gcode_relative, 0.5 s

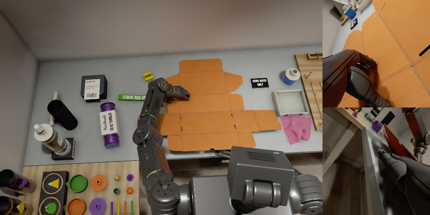R 286 -88 787, 12 26 -96, 39 88 29, 24, tips 47 87 62, 22 121 81, 4 127 89, -14 122 81, -34 104 71. L 605 134 794, 1 0 -100, -16 99 0, 81, tips 13 10 103, 17 -89 104, 3 -90 105, -11 -90 102, -24 -88 86. Base. Camera -39 188 2113, 42 3 -91, -4 -100 -5

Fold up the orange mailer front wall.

T1 G91 G1 X3.0 Y-0.7 Z-1.3 A0.0 B0.2 C0.0 S24.0
T2 G91 G1 X-19.9 Y-18.0 Z59.4 A0.2 B0.0 C-0.8 S80.6
T2 M100 (middle) 3.2 4.6 1.4
M100 (base) 0.3 -0.3 -0.1
